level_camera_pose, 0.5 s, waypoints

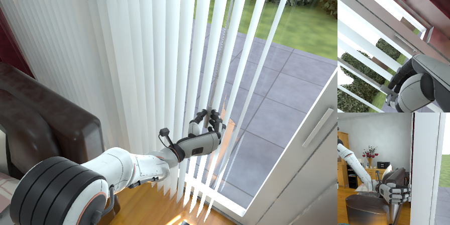R 163 607 603, 25 0 97, 97 0 -25, 13, tips 22 49 176, 30 83 178, 6 84 178, -18 83 173, -40 82 155. Camera 1652, 1 71 71, 100 -2 0
R541652401525500597597500475013t500500500i500500500m500500500r500500500l500500500

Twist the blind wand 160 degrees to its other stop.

R540652401549499587587500451000t504540484i499479492m501488495r500496498
